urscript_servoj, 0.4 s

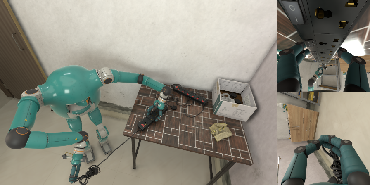R joints 129 42 -118 115 55 -95 -45, 548 -183 38, 60 -54 -59, -60 18 -78, 0, tips 0 -6 143, 12 -1 139, -12 5 141. L joints 15 66 30 94 99 -97 -166, 401 461 23, 12 -54 -83, 98 22 0, 62, tips 0 38 145, 12 -41 146, -12 -40 146. Torso joints 355. Camera 977 -9 972, -63 37 -68, 51 86 0
servoj([2.2437, 0.7252, -2.0540, 2.0040, 0.9631, -1.6663, -0.7926]) # right
rq_move(255) # right
set_thumb([0.000, -0.006, 0.143]) # right
set_index([0.012, -0.001, 0.139]) # right
set_middle([-0.012, 0.005, 0.141]) # right
servoj([0.2591, 1.1437, 0.5226, 1.6488, 1.7218, -1.6955, -2.8907]) # left
rq_move(130) # left
set_thumb([0.000, 0.038, 0.145]) # left
set_index([0.012, -0.041, 0.146]) # left
set_middle([-0.012, -0.040, 0.146]) # left
set_torso([0.355])

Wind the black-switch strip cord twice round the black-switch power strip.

servoj([2.2422, 0.7287, -2.0589, 2.0004, 0.9615, -1.6680, -0.7940]) # right
set_thumb([0.000, 0.004, 0.137]) # right
set_index([0.012, -0.006, 0.136]) # right
set_middle([-0.012, -0.010, 0.133]) # right
servoj([0.2521, 1.1417, 0.5295, 1.6522, 1.7129, -1.6905, -2.8912]) # left
rq_move(160) # left
set_thumb([0.000, 0.008, 0.137]) # left
set_index([0.012, -0.024, 0.144]) # left
set_middle([-0.012, -0.008, 0.139]) # left
